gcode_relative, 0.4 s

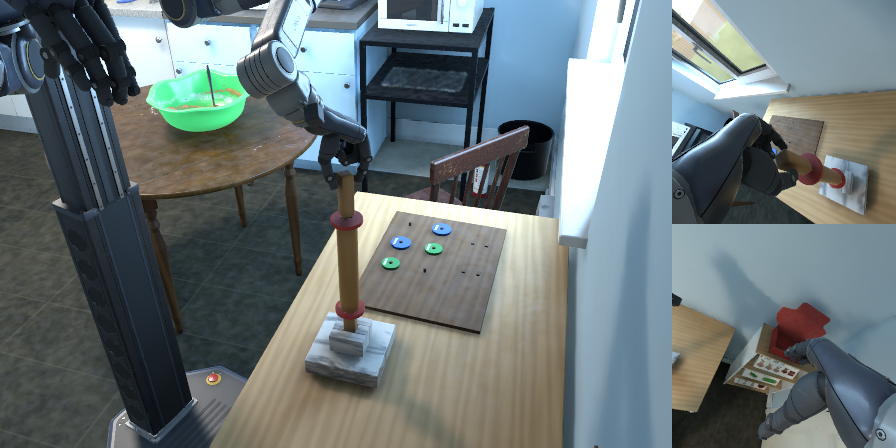R 487 -342 718, 0 0 -100, 100 0 0, 96, tips 15 -12 123, 21 106 124, 4 106 125, -13 107 122, -28 104 102. L 549 44 420, 0 0 -100, -53 -85 0, 17, tips 15 -25 124, 15 -70 125, 6 -43 74, -10 -40 66, -22 -39 60. Base. Camera 1034 -708 933, -46 69 -56, 84 54 -4

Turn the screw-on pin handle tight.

T1 G91 G1 X-0.2 Y0.3 Z0.1
T2 G91 G1 X0.1 Y0.4 Z0.0 A-0.1 B-0.2 C-37.3 S8.3
T2 M100 (thumb) 0.2 -5.8 0.0
T2 M100 (index) 0.2 4.9 0.1
